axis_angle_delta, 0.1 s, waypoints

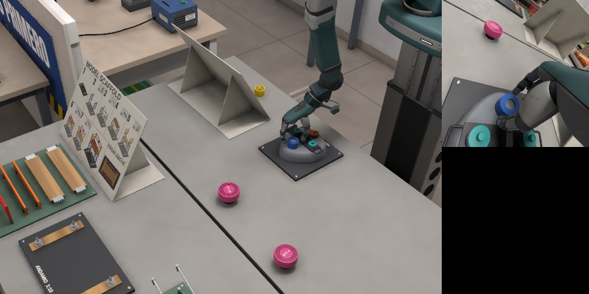R 437 -100 83, 5 9 -99, 90 -44 0, 31, tips 16 15 125, 15 78 125, 6 44 74. Base. Camera 1435 915 1269, -43 -62 -66, -82 57 0

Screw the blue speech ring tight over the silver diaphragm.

position: -0.1 -0.1 -0.3; rotation: 0.49 -0.28 -0.83 6.9; gripper: 3.0; thumb: -0.1 0.0 0.0; index: 0.0 0.0 0.0; middle: 0.0 0.0 0.0
base: 0.0 0.0 0.0
